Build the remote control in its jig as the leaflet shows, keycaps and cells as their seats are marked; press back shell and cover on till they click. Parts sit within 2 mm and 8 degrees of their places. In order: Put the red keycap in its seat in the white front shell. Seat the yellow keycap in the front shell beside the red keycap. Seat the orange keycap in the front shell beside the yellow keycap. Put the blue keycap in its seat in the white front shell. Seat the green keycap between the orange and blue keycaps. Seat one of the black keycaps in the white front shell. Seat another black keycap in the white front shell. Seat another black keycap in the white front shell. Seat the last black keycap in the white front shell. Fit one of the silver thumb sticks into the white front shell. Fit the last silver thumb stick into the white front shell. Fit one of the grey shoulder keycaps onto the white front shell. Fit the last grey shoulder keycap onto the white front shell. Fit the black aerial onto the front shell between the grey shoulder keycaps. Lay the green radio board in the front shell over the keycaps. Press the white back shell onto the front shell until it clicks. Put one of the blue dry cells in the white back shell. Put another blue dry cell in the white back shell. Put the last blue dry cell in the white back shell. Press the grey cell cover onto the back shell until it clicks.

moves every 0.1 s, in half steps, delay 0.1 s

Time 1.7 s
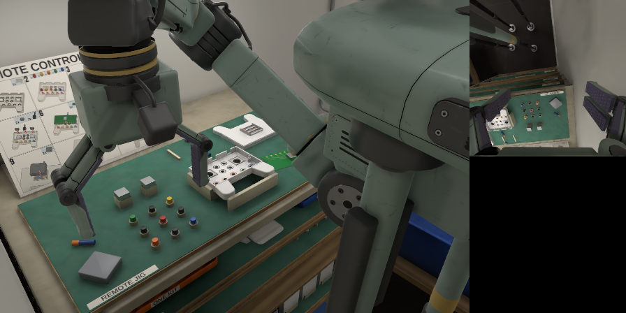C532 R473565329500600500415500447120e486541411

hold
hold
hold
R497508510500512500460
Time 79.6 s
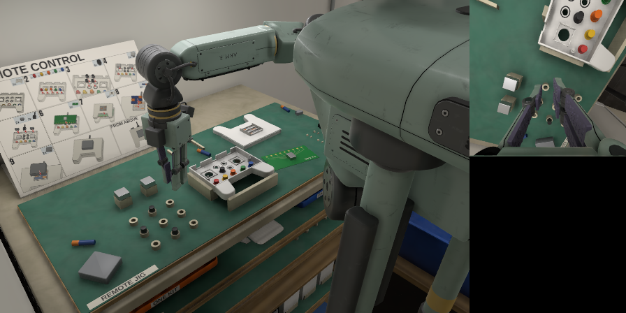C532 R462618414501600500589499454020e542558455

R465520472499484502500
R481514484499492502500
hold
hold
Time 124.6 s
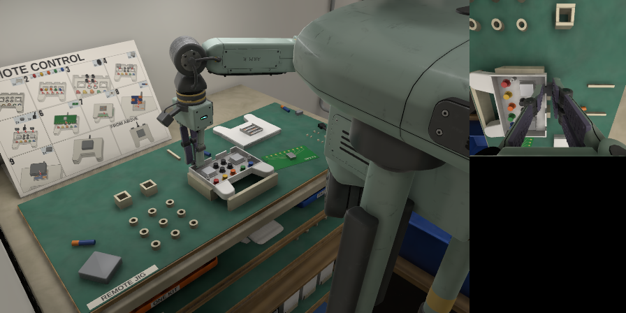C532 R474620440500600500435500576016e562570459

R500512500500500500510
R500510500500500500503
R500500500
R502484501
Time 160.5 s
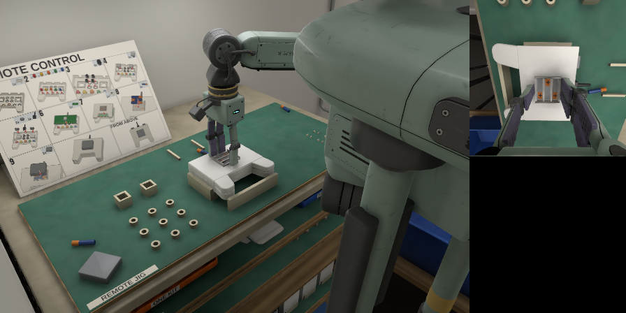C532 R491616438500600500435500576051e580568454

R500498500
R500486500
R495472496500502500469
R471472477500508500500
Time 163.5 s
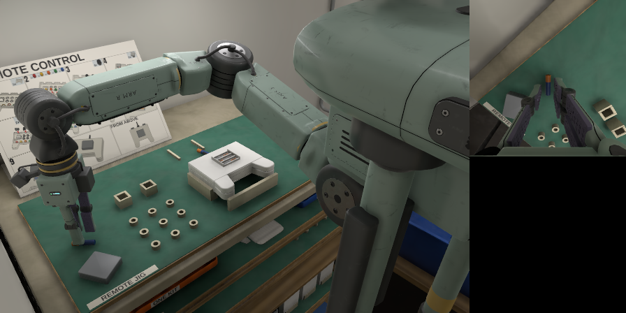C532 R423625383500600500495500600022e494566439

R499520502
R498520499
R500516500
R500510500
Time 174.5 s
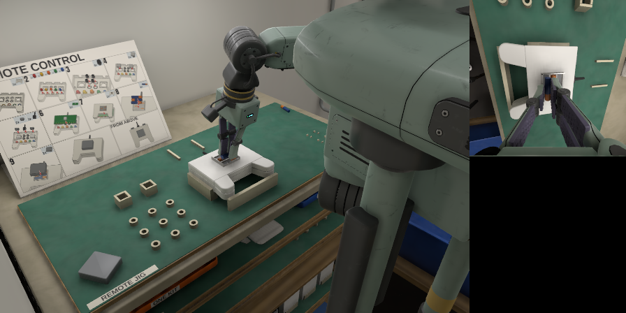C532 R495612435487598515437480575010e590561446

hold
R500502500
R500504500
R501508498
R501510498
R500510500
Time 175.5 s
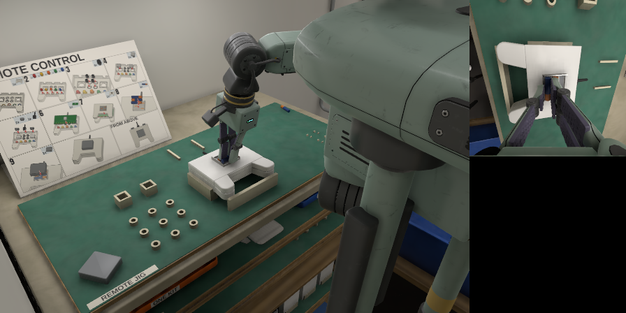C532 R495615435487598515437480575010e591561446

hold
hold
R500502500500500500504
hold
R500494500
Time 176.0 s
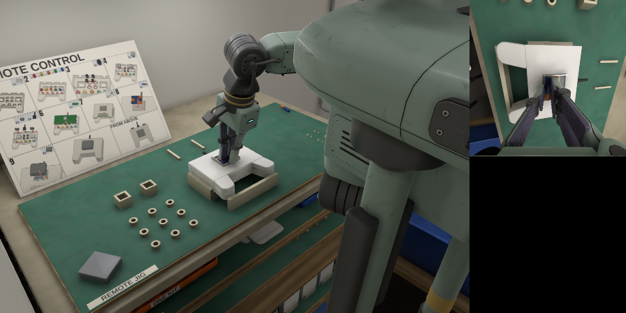C532 R495615435487598516437480575013e591562446

R500480500
R509468518498510499508
R525468550498526499500
R539482581496542498500
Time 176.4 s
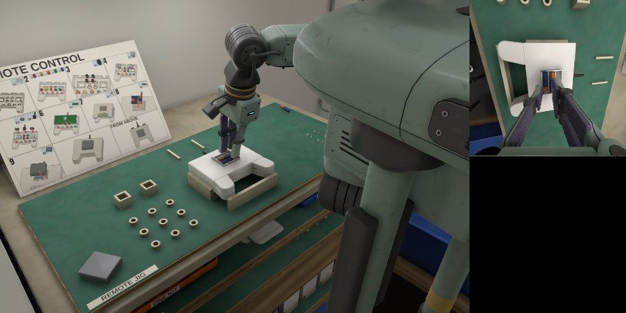C532 R496610437488598516440480578021e591560445

R545502600495552497500
R548514608495556497500
R550518608495556497500
R550518608495554497500
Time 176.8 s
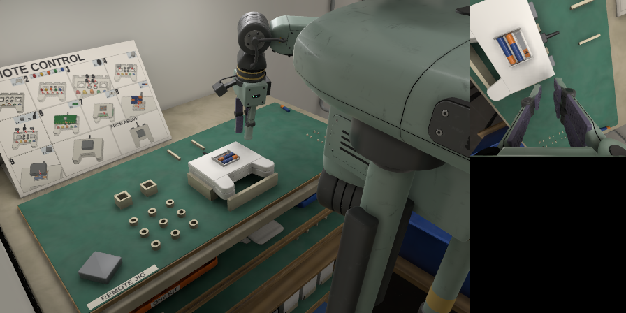C532 R506611458495599514473485595022e598560441

R551518611495556497500
R549518610496558500500
R549518610496558500500
R549518610496558500500
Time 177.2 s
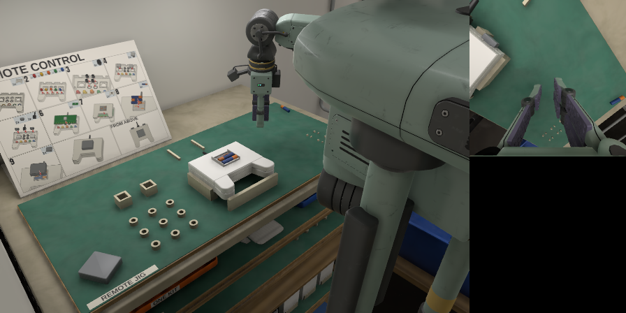C532 R516614482501600510514490599022e599561441

R547520609496556503500
R548520612496556503500
R549518610496556503500
R547518609496558503500
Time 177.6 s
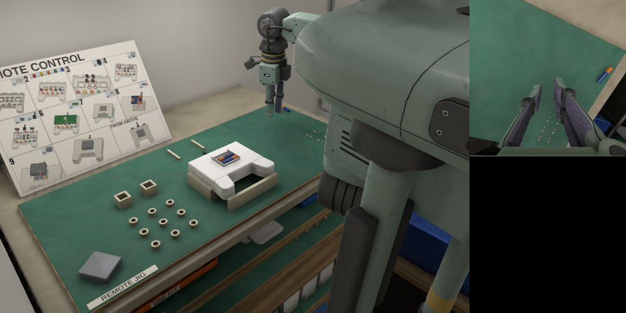C532 R526618505503600504552495585022e595564444

R547520609498558504500
R541518600498550504500
R535516584501542503500
R526516566501534503500
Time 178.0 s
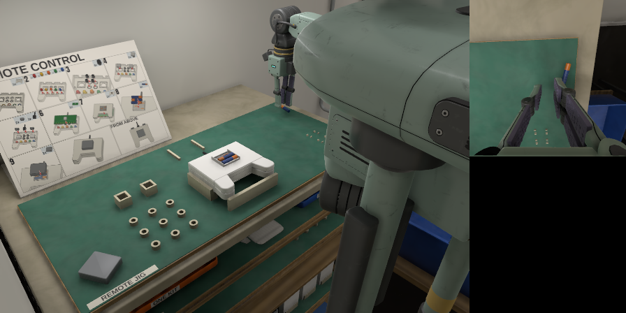C532 R536622527500600499581500558022e586568451

R515516543502522501500
R507512523503510499500
hold
hold
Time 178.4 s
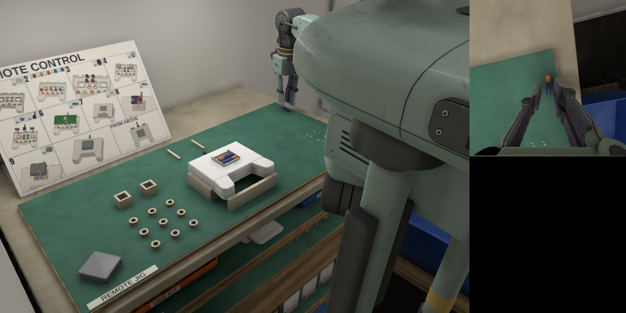C532 R539625535500600500589500546022e580572454

hold
hold
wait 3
R502508501
R502518501
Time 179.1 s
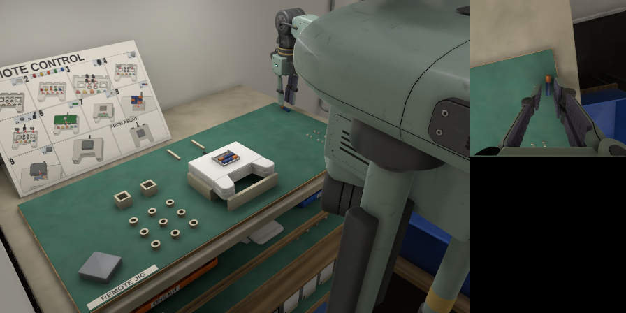C532 R539625535500600500588500547022e580572454

R502522501
R500520500
R500516500
R500512500499500502486
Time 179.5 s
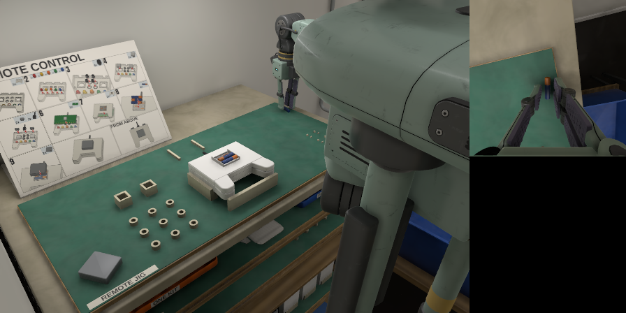C532 R539629535500600500588500547022e581573455

hold
R500500500500500500500
hold
hold
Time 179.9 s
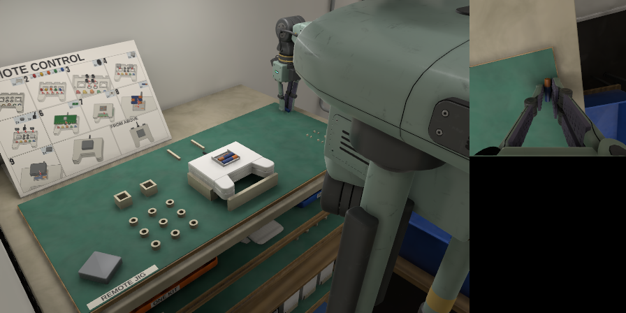C532 R539630535500600500588500547011e581574455

hold
R500498500
R497486496
R494474488500504500500
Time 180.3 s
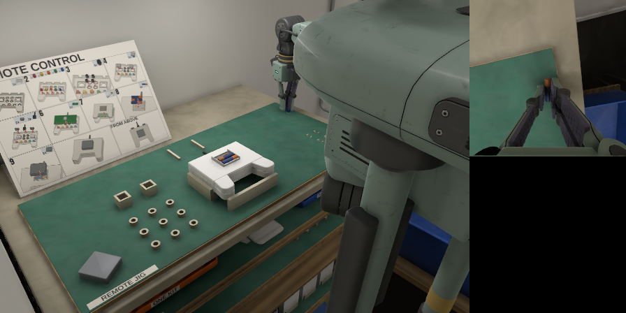C532 R539630535500600500588500547010e581574455

R481472462501516498500
R463474433502528496500
R449478411501536494500
R447478403501540494500
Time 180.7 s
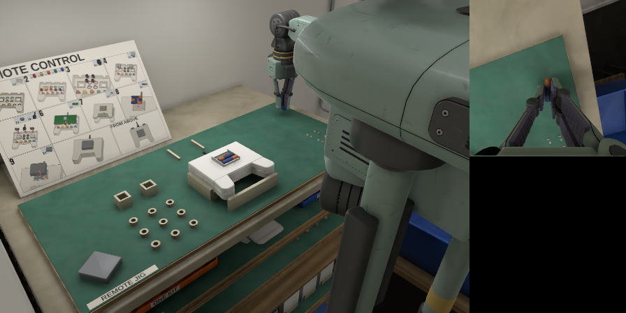C532 R534624525502600501594498534010e585569452

R446480401501542494500
R446480401498542495500e506466483
R444480400498542495500e503488495
R446480401498542495500e496490498
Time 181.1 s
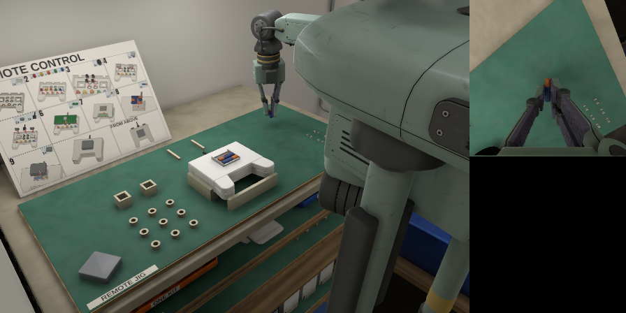C532 R522620503507600501600493503010e589561447

R446480401496542494500e487476496
R443478397496544494500e479482501
R442478399496544494500e478494509
R444480400495542496500e472486508
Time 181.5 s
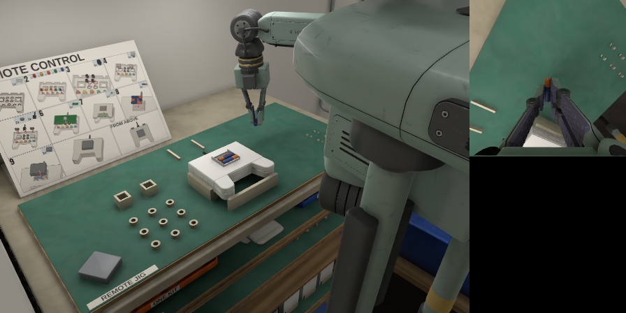C532 R511615482511599498596489473010e587557446

R442482399494542495500e468490511
R444482400494542495500e464500516
R442484399494542495500e460494514
R447486403495542496500e458504518
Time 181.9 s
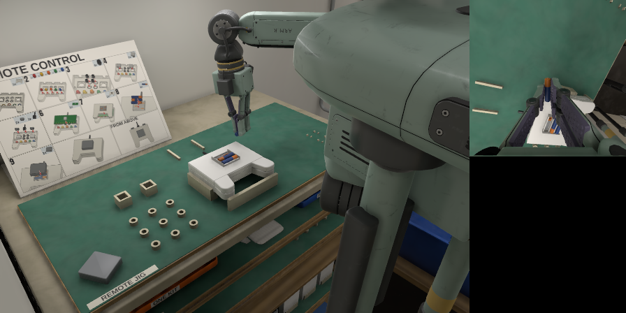C532 R499612461513599492582484445010e581555448

R452492415495536496500e463506518
R461500433495528497500
R472508453496520498500
R483512470496512500500
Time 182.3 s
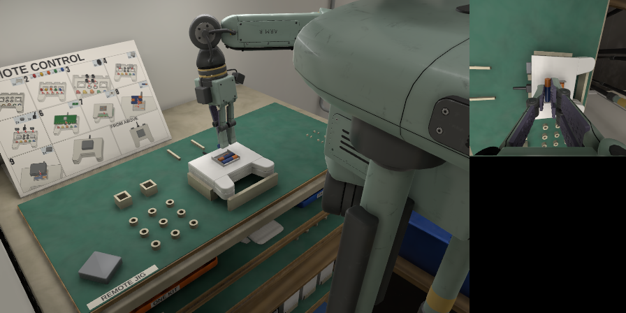C532 R490611444514598486566481428010e573555451

R493508488497506501500
R497504496
hold
R500500500
hold
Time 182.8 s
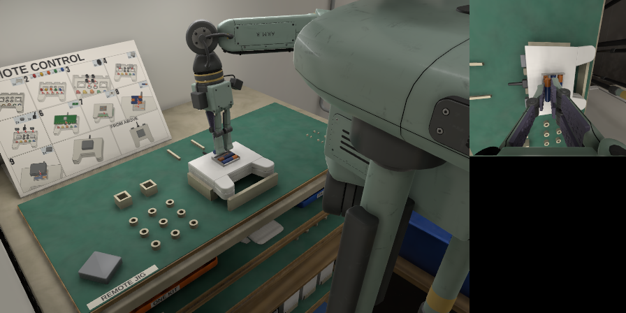C532 R489612441513598485563480425010e571554451

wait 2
R500506500
R500512500501500498500
R500512500
R500510500
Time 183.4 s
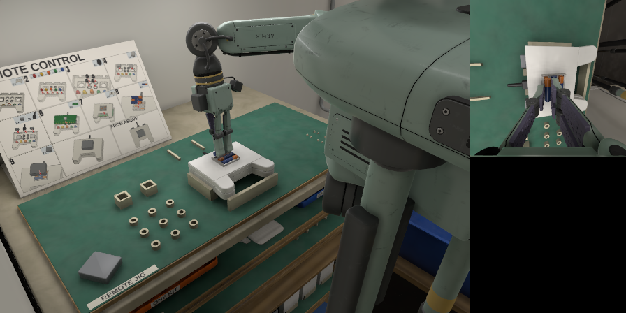C532 R489614441514598485563479425010e571554451

R500508500
R500506500
hold
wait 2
R500504500500500500504
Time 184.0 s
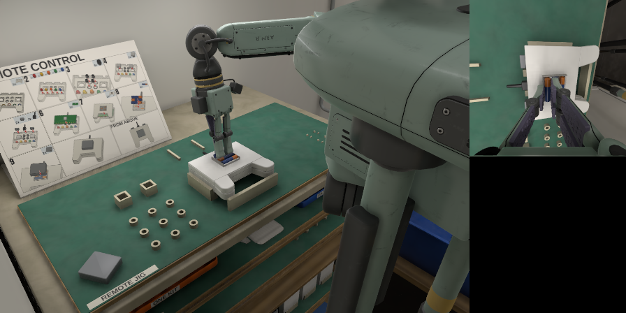C532 R489615441514598485563479425010e571555451

hold
R499496502
R499482502
R488470488502486501540
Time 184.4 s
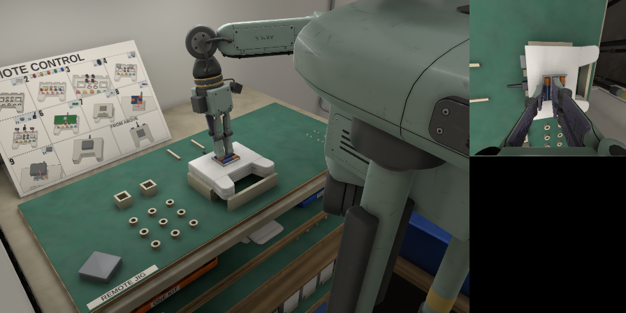C532 R489614442514598484563479425014e571555451

R470468461503466504540
R452484435503446504540
R440502418505430504540e416508517
R432514410504422506533
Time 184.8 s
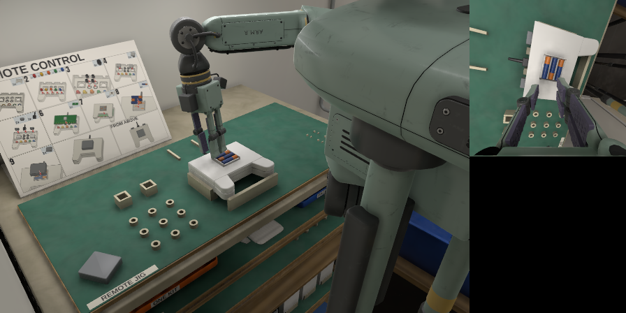C532 R482609432515598491582482446037e564553452

R432518407503422508500
R432518405500422509500
R434520406498422508500
R434520411498424508500
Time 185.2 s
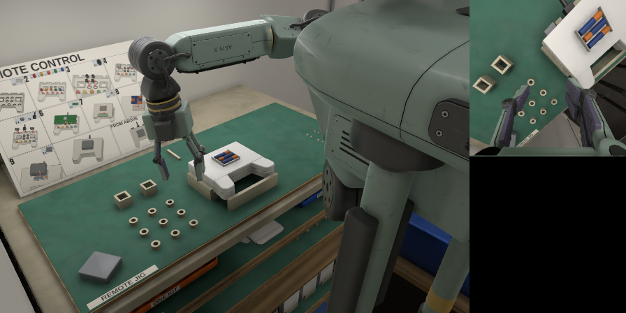C532 R468613412513599501599487500066e542555454

R432518410497424510500e394528489
R432518407496424509500
R432518405495424506500
R435518409495426506500
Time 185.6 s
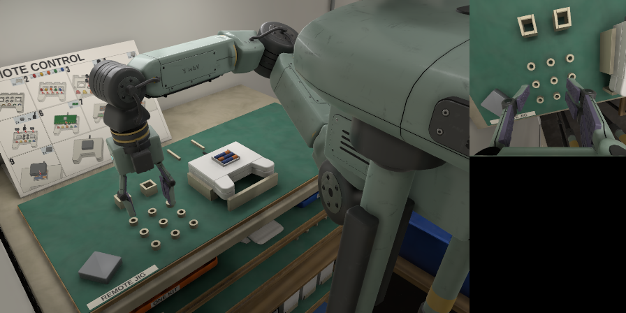C532 R453617392506600504584493554066e519560451

R435518409493424505500
R440518418493430505500
R451516432493444505500
R463514449496458505500
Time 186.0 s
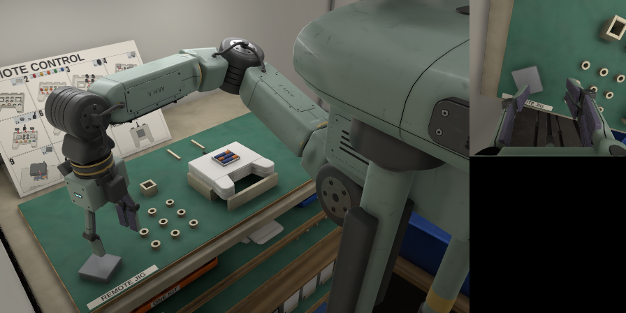C532 R441621374502600502545498589066e500566443

R474514467496472503500
R486510482497484501500
hold
hold
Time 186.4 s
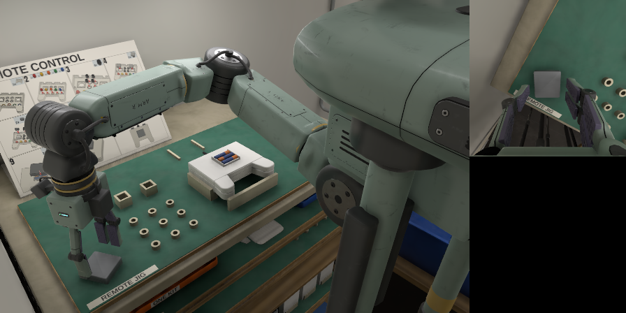C532 R436623367500600500528500596066e492569438

hold
hold
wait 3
R498510499
R497518501e496516503
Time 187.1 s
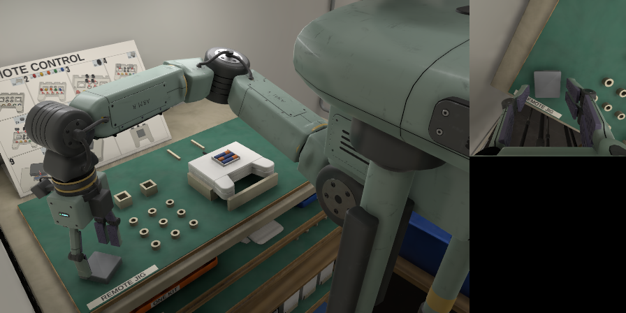C532 R436623367500600500528500596066e492569438

R498524499
R500522500
R500516500
R500510500
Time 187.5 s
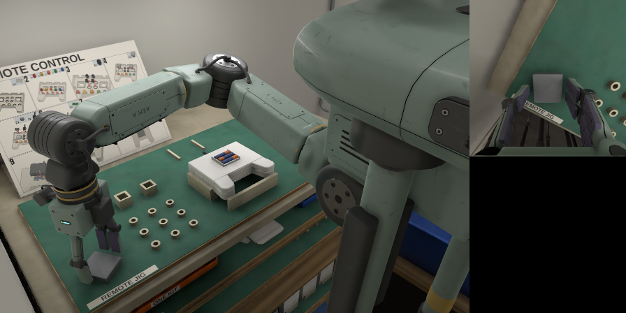C532 R436628367500600500528500596066e491572439

hold
R500502500
R500500500500500500478
hold
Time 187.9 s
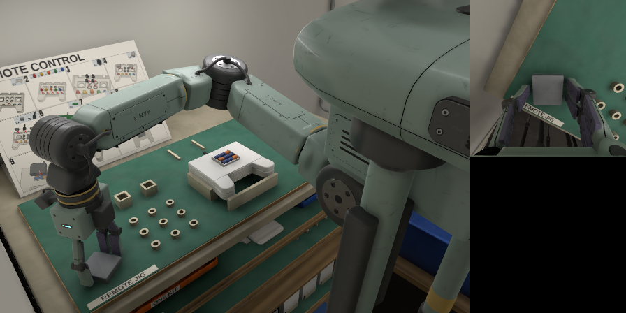C532 R436629367500600500528500596066e491573439

hold
hold
hold
hold
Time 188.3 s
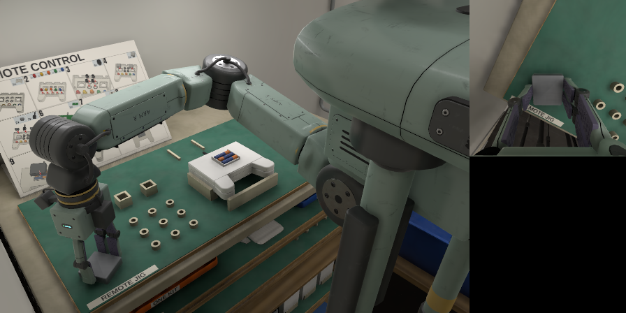C532 R436629367500600500528500596053e491573439

hold
hold
R500498500
R501484503500498500500
